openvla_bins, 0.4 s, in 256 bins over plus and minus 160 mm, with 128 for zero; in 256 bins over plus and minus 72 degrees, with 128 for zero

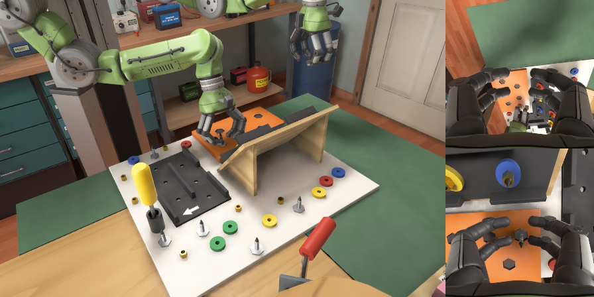R 8 -19 847, 22 92 33, -87 34 -35, 26, tips 18 -21 131, 18 21 131, -18 21 131, -18 -21 131. L 242 -241 856, 8 81 58, 38 52 -77, 30, tips 18 23 131, 18 -23 131, -18 -23 131, -18 23 131. Base. Camera 529, -7 -81 -59

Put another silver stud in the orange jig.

112 110 113 128 130 130 52 128 128 128 128 128 128 128 128 128 128 128 128 128 128 128 128 128 128 60 128 128 128 128 128 128 128 128 128 128 128 128 128 128 128
